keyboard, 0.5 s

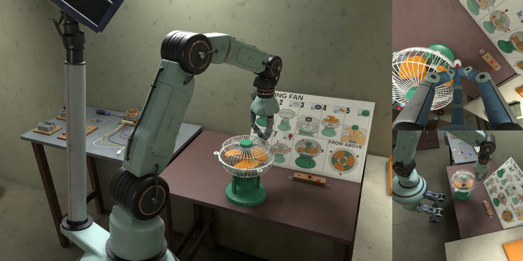R 208 597 1127, 0 100 0, 97 0 -23, 0, tips 0 -7 147, 7 4 147, -7 4 147. Base. Camera 797, -2 45 89, 100 5 0

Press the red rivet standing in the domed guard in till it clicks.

> f11 w3 z12 thumb 0 17 -12 index -20 -12 -18 middle 21 -12 -19
